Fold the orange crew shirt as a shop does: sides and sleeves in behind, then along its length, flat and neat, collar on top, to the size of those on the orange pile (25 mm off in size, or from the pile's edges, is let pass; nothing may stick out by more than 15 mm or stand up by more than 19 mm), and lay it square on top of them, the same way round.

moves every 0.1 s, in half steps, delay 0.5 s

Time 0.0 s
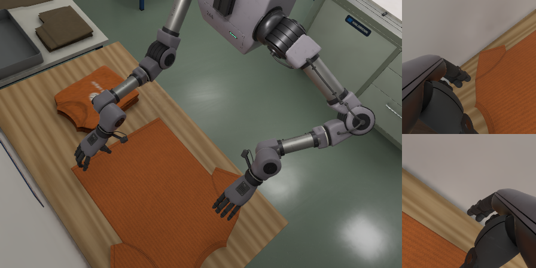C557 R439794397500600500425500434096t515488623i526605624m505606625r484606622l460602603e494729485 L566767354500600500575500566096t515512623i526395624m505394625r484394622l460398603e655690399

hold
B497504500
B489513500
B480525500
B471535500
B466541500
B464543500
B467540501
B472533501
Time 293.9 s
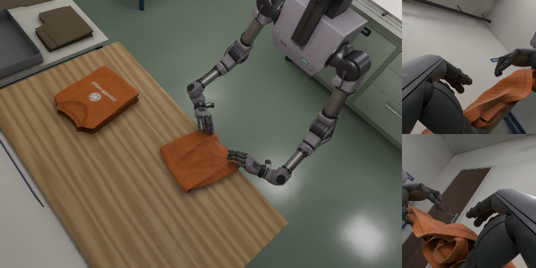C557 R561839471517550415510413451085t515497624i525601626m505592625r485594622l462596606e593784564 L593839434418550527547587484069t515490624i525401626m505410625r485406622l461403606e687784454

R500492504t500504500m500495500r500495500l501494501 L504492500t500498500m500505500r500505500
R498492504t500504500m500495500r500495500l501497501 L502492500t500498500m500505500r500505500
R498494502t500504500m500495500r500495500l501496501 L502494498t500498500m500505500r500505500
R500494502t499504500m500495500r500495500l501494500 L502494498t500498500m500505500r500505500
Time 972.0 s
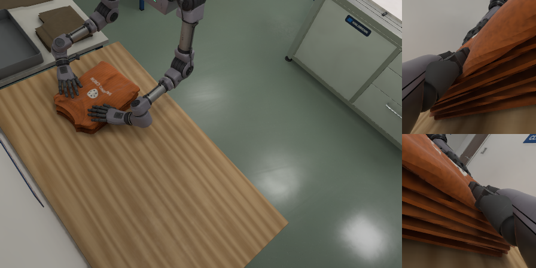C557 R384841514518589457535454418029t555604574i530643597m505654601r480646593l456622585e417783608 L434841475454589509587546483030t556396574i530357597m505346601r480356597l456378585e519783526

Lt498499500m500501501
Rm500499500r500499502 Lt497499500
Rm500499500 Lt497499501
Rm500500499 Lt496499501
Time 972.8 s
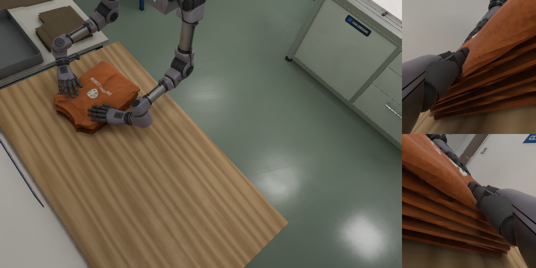C557 R384841514518588457534453419029t555604574i530643597m505653604r480645597l456622585e417783608 L434841475455589509587546483029t555396574i530357597m505346602r480356597l456378585e519783526

Rm500501495 Lm500502502
Rm500503492
R502510504 Li500501501
Rm500503498 Lm500501501
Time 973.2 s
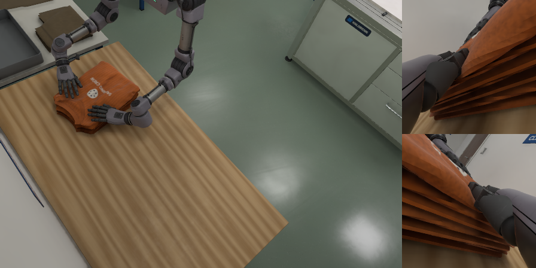C557 R384841514518588457535453419029t555604574i530643597m505652604r480644598l456622585e417783608 L434841475454589509587547483029t554396575i530357597m505346602r480356597l456378585e519783526

Rm500503499r500500501
Rm500498506
Rm500498504
Rt502499500m500496505 Lt498499500
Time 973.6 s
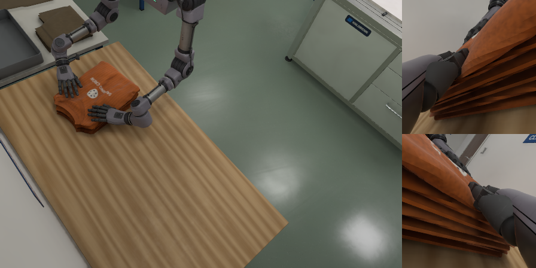C557 R384841514518589457534454418030t555604574i530643597m505655597r480644597l456622585e417783608 L434841475454589509587547483029t554396575i530357597m505347602r480356597l456378585e519783526

hold
hold
Rt501500501l500499501
Rt499500501r500498501 Lt498500500m500501501
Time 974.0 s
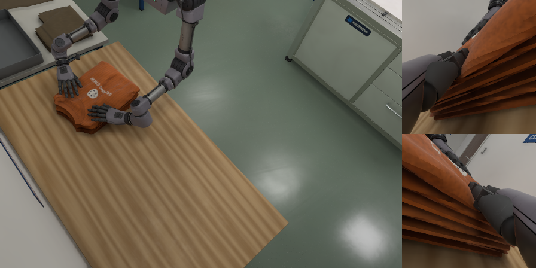C557 R384841514518589457534454418031t555604574i530643597m505655600r480645597l456622585e417783608 L434841475454588509587547483029t554396575i530357597m505347602r480356597l456378585e519783526

hold
hold
Rt499500500
Rt498500500 Lt500501500
